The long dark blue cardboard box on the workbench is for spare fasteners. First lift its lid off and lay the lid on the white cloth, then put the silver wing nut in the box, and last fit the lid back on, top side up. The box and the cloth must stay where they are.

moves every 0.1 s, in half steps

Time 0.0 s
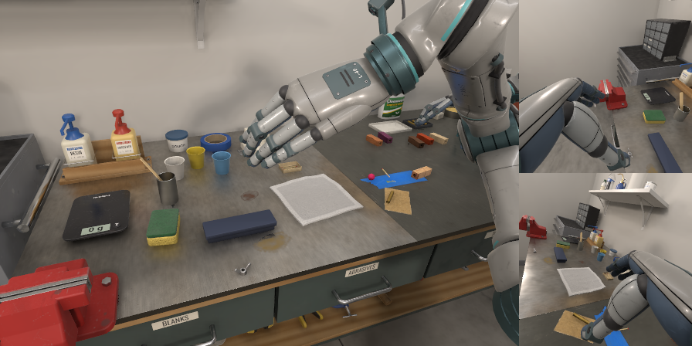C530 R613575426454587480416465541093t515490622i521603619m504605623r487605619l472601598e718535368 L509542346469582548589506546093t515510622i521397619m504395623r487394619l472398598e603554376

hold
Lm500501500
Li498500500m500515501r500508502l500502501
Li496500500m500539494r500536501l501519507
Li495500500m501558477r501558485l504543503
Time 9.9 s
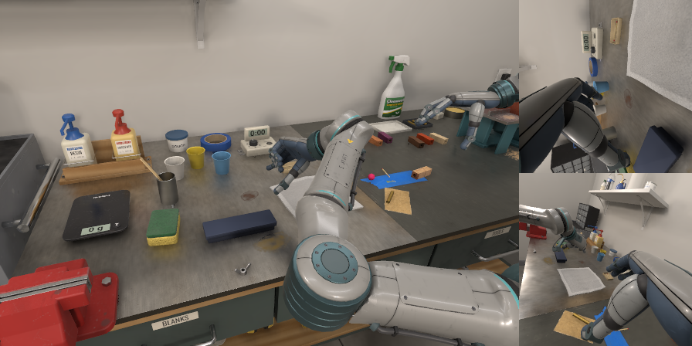C530 R613575426454587480416465541093t515490622i521603619m504605623r487605619l472601598e718535368 L509599413430570486516496401065t515510622i516397619m506464587r491468579l482467570e521577316

L440500455506490500500
L443504455504488502500
L447504456503488500500e502548473
L454506458501488501500e503538472
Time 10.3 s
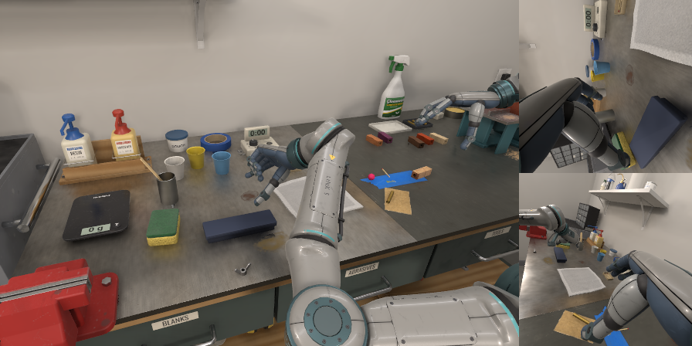C530 R613575426454587480416465541093t515490622i521603619m504605623r487605619l472601598e718535368 L497600403431570483524500403065t515510622i516397619m506464587r491468579l482467570e520591308

L461506460501490501500
L470506468500492500500
L477504475500494500500
L486504486499496501500
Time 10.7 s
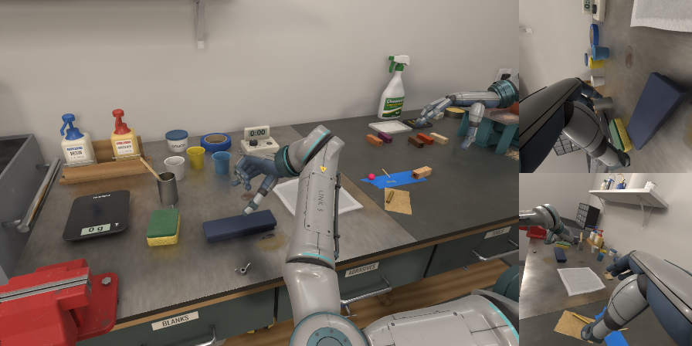C530 R613575426454587480416465541093t515490622i521603619m504605623r487605619l472601598e718535368 L491601397432570479529500404065t515510622i516397619m506464587r491468579l482467570e521597304

L494502494
L499500499500498500500
hold
hold
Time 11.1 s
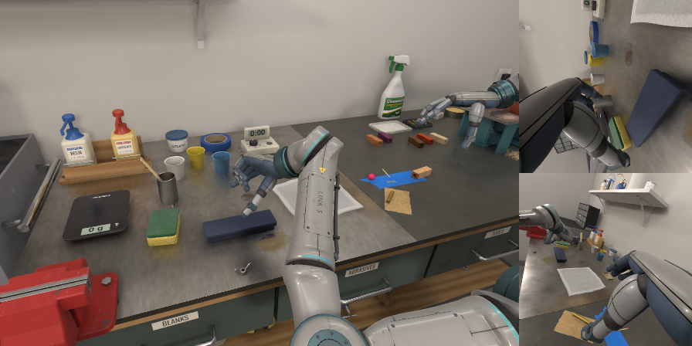C530 R613575426454587480416465541093t515490622i521603619m504605623r487605619l472601598e718535368 L490601396432570478530500405065t515510622i516397619m506464587r491468579l482467570e521598303

L503528500t500493500i500506502
L504554499t500488500i499511503
L503566497t500488500i499511503
L500564497t500489500i500510502
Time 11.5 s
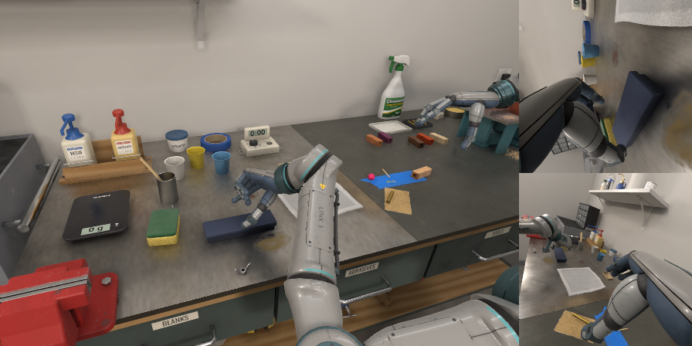C530 R613575426454587480416465541093t515490622i521603619m504605623r487605619l472601598e718535368 L491612396432570478530500405048t515499622i515407621m506464587r491468579l482467570e522601301

L501550499t500496500i500504501m500500499r500501498
L500534500t500497500i500504501r500500499
L500514500t500501500i500499500
Lt500495500i500504501m500500499r500500498l501501499
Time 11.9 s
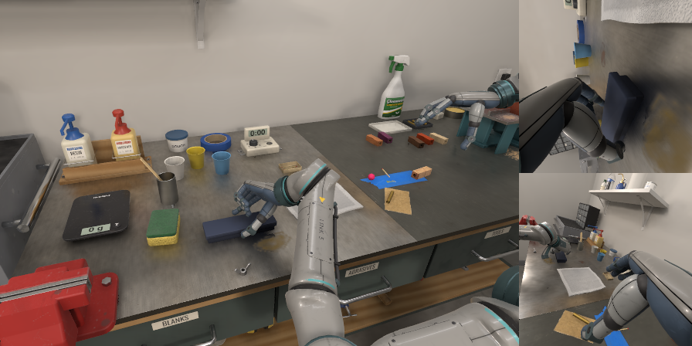C530 R613575426454587480416465541093t515490622i521603619m504605623r487605619l472601598e718535368 L491618396432570478530500405043t515495622i515411622m507464586r491468578l482467570e523603299

Lt500498500i500501500m500500501r500500499l500500501
L500500500t500498500i500505501m499500500l501500500
Lt500498500i500504501m500500501l500500501
Li500506501
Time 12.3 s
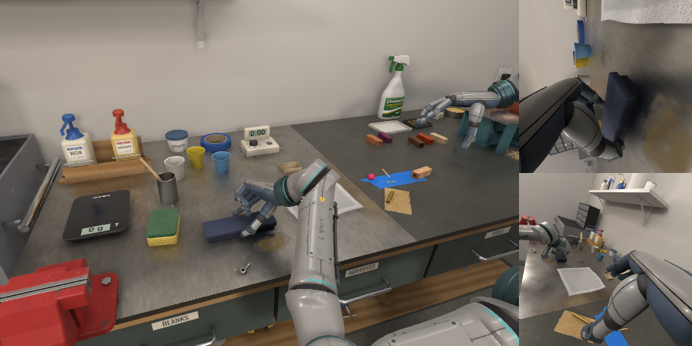C530 R613575426454587480416465541093t515490622i521603619m504605623r487605619l472601598e718535368 L491618396432570478530500405037t515492622i515416623m506464587r491468578l482468570e523603299

Lt500498500i500505500
Lt500498500
Lt500498500i500503500
Lt500497500i500505500
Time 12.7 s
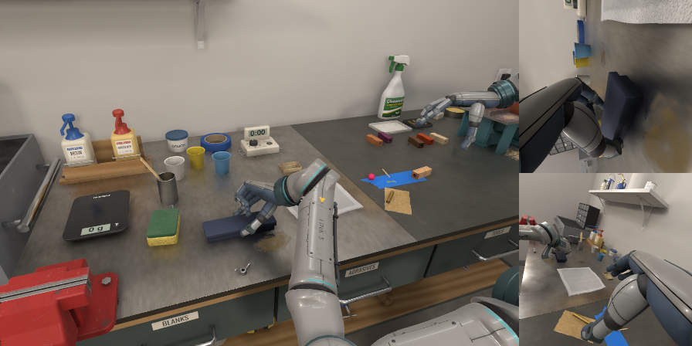C530 R613575426454587480416465541093t515490622i521603619m504605623r487605619l472601598e718535368 L491618396432570478530500405032t515489622i515420623m507464587r491468578l482468570e523603299

Lt500496500i500506500
Lt500496500
Lt500497500i500502500
Lt500493499i500506500m500501497r500501497l501500498
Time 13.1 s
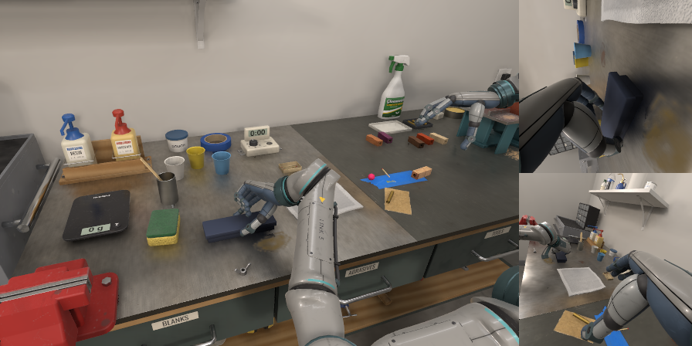C530 R613575426454587480416465541093t515490622i521603619m504605623r487605619l472601598e718535368 L491618396432570478530500405029t515488622i515423623m507464587r491468578l482468570e523603299

Lt501490498i501509499m500502496r500501496l502501496
Lm500502496r500501496
Lt501489499i501512499m500502496r500501496l502500496
Lm500502496r500501496l502500496
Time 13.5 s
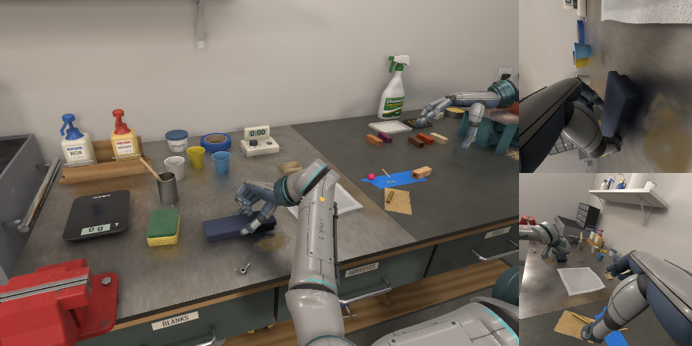C530 R613575426454587480416465541093t515490622i521603619m504605623r487605619l472601598e718535368 L491618396432570478530500405027t515486622i516423623m507466582r491470574l483469565e523603299

Lt500490499m500502496r500501496
Lm500501496r500501496l501501496
Lt500489498m500501496r500501496l500501496
L500490500m500501496r500501496
L500480500m500501496r500501496l500500498
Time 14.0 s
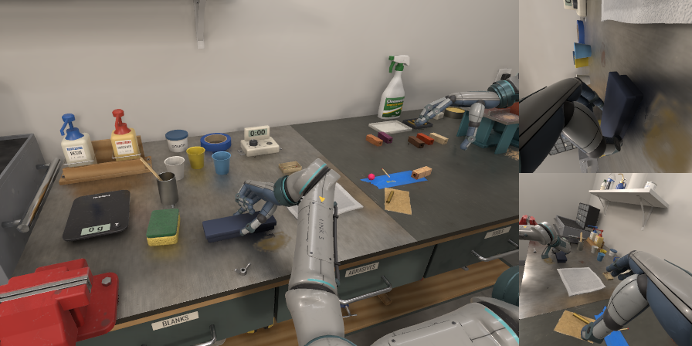C530 R613575426454587480416465541093t515490622i521603619m504605623r487605619l472601598e718535368 L491618396432570478530500405025t515486622i515423623m507468576r492471569l483470559e523603299

L501468501m500501496r500500496l500499498
L507460504500502500500m500500497r500500496
L524454516500506500500
L545456529500510500500m500499498r500500497
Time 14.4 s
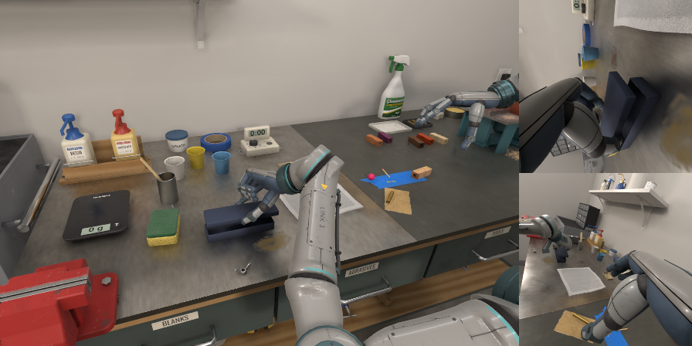C530 R613575426454587480416465541093t515490622i521603619m504605623r487605619l472601598e718535368 L493610397432570480528500404025t515486622i515423623m507469572r492471566l483469557e522600302

L564472544500512500500
L578494553500514500500
L582504557500516500500m500499498r500500498
L582506557500516500500
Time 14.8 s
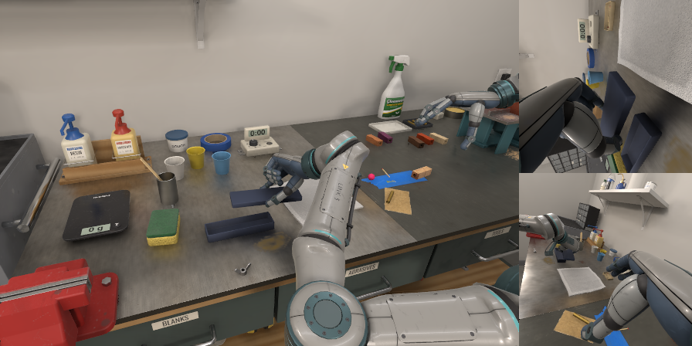C530 R613575426454587480416465541093t515490622i521603619m504605623r487605619l472601598e718535368 L509606408430570487518500402026t515486622i515423623m507468571r492471565l483469557e520588310

L582506554500516500500
L582506554501516499500
L584506556501516499500
L582506557501516499500
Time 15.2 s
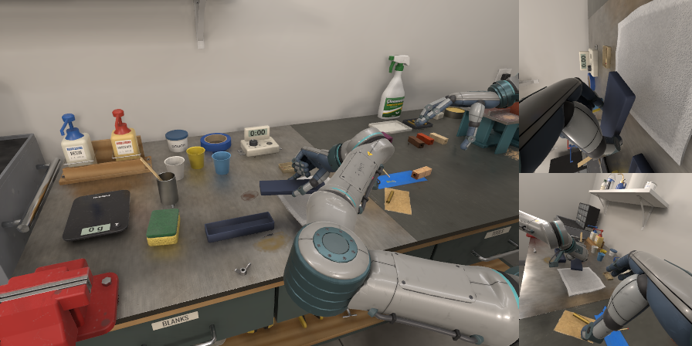C530 R613575426454587480416465541093t515490622i521603619m504605623r487605619l472601598e718535368 L527608420429570495507500400026t515486622i515423623m507467570r492471564l483469557e522573321

L575512553500514500500
L567518544500512500500
L543526528501510499500
L521530513
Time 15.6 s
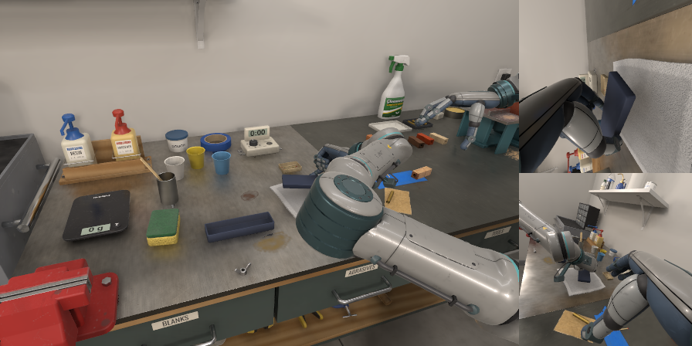C530 R613575426454587480416465541093t515490622i521603619m504605623r487605619l472601598e718535368 L541612430428570501499500400026t515486622i515423623m507467570r492471564l483469557e527564333

L506520506
L501506501
hold
hold
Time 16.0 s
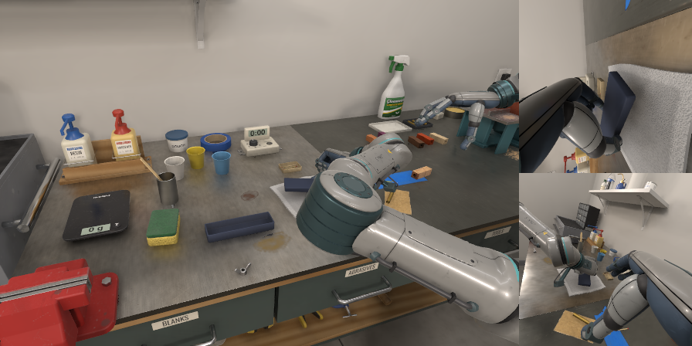C530 R613575426454587480416465541093t515490622i521603619m504605623r487605619l472601598e718535368 L541614431429570502498500400026t515486622i515423623m507467570r492471564l483469557e527564334

L499518499
L497534500
L497534500497502500500
L500522500t500492499i500509499
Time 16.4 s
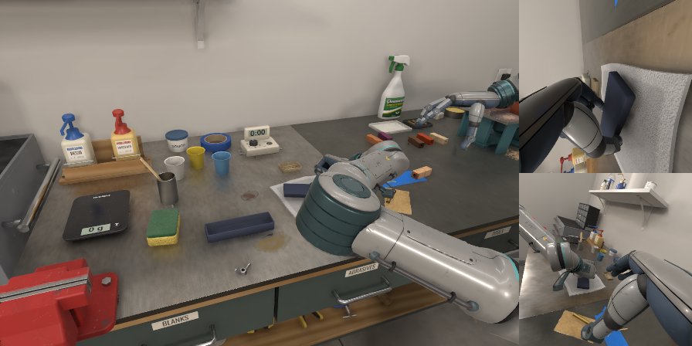C530 R613575426454587480416465541093t515490622i521603619m504605623r487605619l472601598e718535368 L541619430429570502497500400026t515486622i515423623m507467570r492471564l483469557e527565334

L500510500500500500500t500497500i500503500r500500499
Lt500501500i500499500r500500501
Lt500503500i500497500r499500500
Lt500505500i500495500r500500499
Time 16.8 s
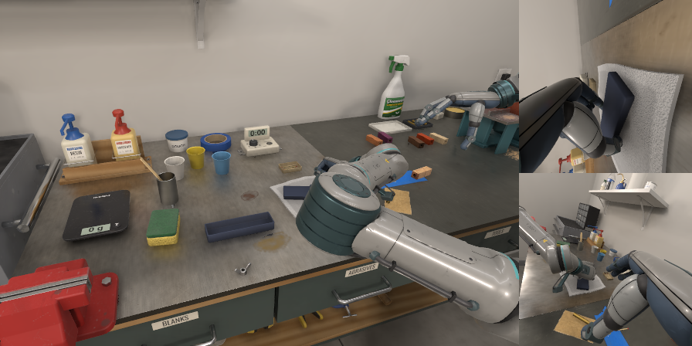C530 R613575426454587480416465541093t515490622i521603619m504605623r487605619l472601598e718535368 L541621430429570502497500400028t515488622i515421623m507467570r492471565l483469557e527565335

Lt500508499i500490499m500499508r500499504l500500506
Lt500504500i500493500m500499511r500499506l500500505
Lt500501500m500498512l500499509
Lm499497510l500500504
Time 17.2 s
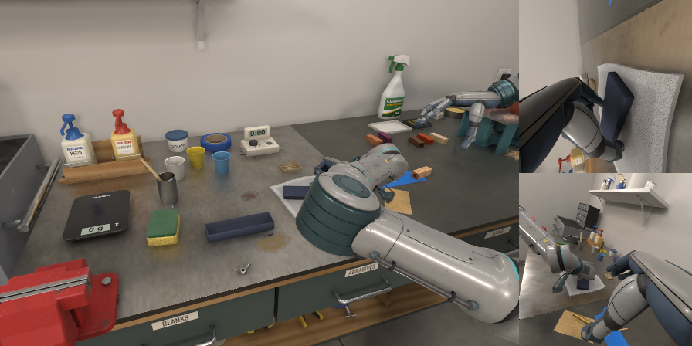C530 R613575426454587480416465541093t515490622i521603619m504605623r487605619l472601598e718535368 L541621430429570502497500400039t515493622i515413622m507466580r492471571l483469562e527565335

Lr500499503l500500503
Lt500499500m500499503r499499503l500500502
Lm500499502l500499502
Lr499499503l500499502
L500496500r500499503l500499502
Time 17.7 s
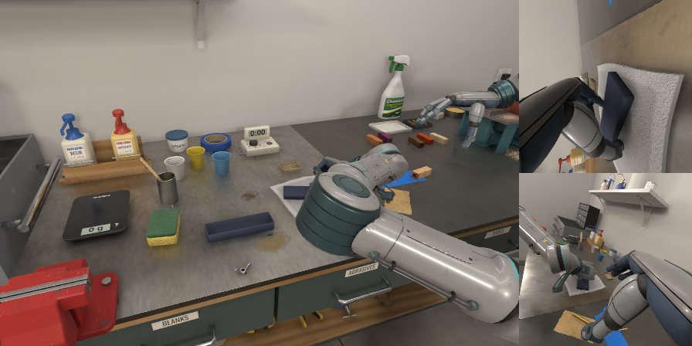C530 R613575426454587480416465541093t515490622i521603619m504605623r487605619l472601598e718535368 L541621430429570502497500400039t515492622i515413622m506464586r491469575l482468566e527565335

L499476499500498500500l500499502
L496454496500496500500t500495500i500507501r500500502l500499504
L485436478501490499500t500489500i500513501
L470432460501486499500i500513500
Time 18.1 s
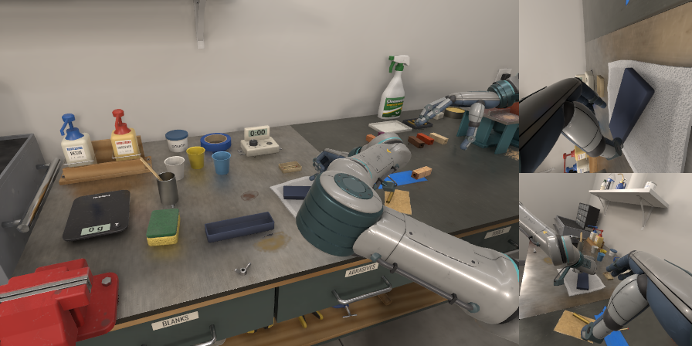C530 R613575426454587480416465541093t515490622i521603619m504605623r487605619l472601598e718535368 L540612428429570499501500400032t515488622i515419623m506464586r491469578l482468569e527564332

L453452440500484497500
L442474425499482499500t500496500i500506500
L438490418499482499500t500497500i500508500
L438496418500482500500t500495500i500509500
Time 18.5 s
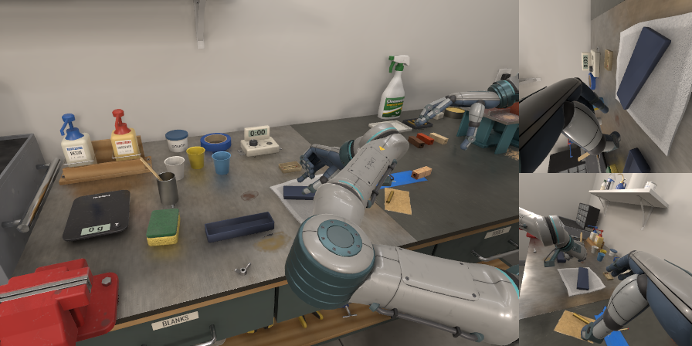C530 R613575426454587480416465541093t515490622i521603619m504605623r487605619l472601598e718535368 L529605413431572491513500401019t515480622i515430623m506464587r491469579l482467570e521575318

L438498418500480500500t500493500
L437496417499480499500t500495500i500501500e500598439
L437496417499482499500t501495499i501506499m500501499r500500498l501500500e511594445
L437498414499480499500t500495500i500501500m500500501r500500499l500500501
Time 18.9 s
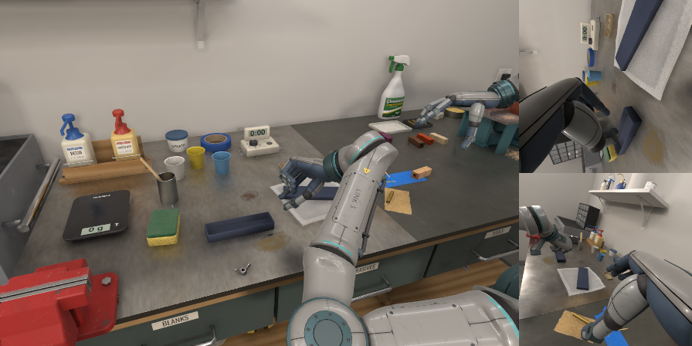C530 R613575426454587480416465541093t515490622i521603619m504605623r487605619l472601598e718535368 L515604395434573483525500403009t515474622i515436622m506464586r491469578l482467570e521597305

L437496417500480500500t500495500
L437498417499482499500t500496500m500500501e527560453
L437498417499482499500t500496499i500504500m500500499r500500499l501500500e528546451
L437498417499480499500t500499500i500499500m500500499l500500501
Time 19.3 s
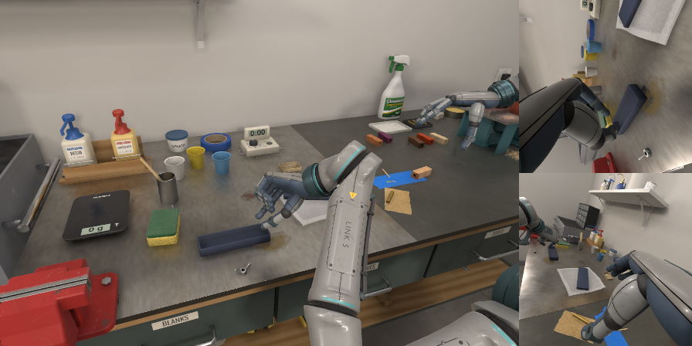C530 R613575426454587480416465541093t515490622i521603619m504605623r487605619l472601598e718535368 L502603377438574475538500407003t515469622i516437622m506464587r491469578l482468570e527611294

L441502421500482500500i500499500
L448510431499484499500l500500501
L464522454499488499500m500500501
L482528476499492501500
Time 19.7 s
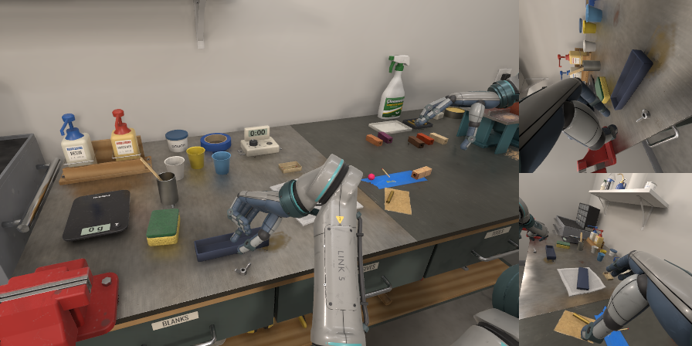C530 R613575426454587480416465541093t515490622i521603619m504605623r487605619l472601598e718535368 L491606363442575468548500412004t515469622i516437622m506464586r491469578l481468570e533619287

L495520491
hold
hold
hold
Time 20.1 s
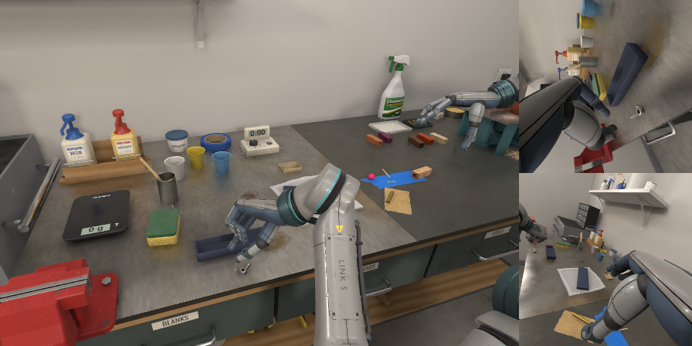C530 R613575426454587480416465541093t515490622i521603619m504605623r487605619l472601598e718535368 L491608361442574467549500413004t515469622i516437622m506464587r491469578l481468570e534620286

L501522499501504499500e514518492
L501542499501508499500e527530479
L501550499500510500500e532530475
L501546499500508500500
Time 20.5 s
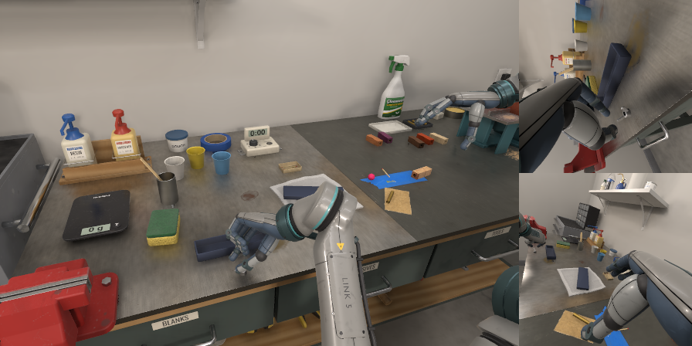C530 R613575426454587480416465541093t515490622i521603619m504605623r487605619l472601598e718535368 L491616361440574470545500411004t515469622i516437622m506464587r491469578l481468570e539625283

L501536499
L500524500e509496480
L500514500
hold
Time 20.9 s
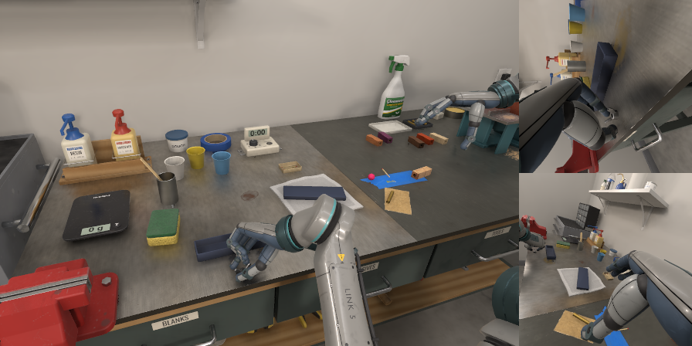C530 R613575426454587480416465541093t515490622i521603619m504605623r487605619l472601598e718535368 L491621361440574471544500410004t515469622i516437622m506464587r491469578l481468570e541626279

hold
hold
Lt500494500i501505499
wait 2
Lt500497499i499497501m500500499l501500499
